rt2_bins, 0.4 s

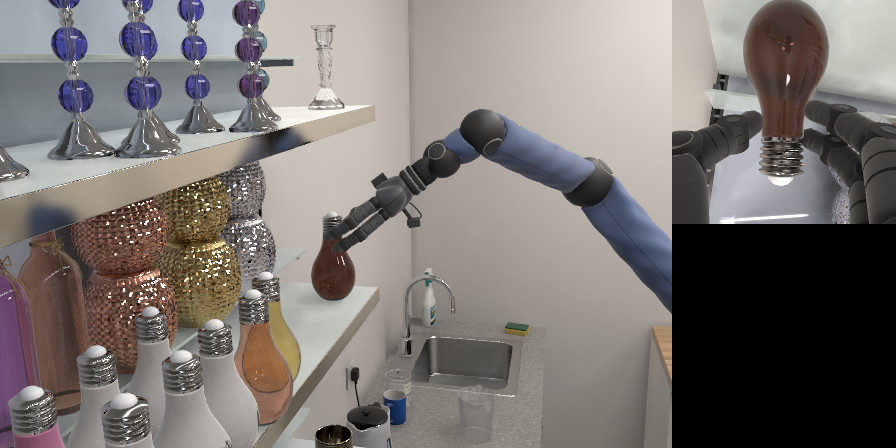R 937 -3 140, 79 21 -58, -26 97 0, 36, tips 0 -31 176, 15 28 178, -15 27 178. Camera 514 1317 480, 30 -93 -22, -95 -30 -4

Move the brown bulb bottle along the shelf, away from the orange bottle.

0 127 128 126 129 123 128 219 128 128 128 128 128 128 128 128 128
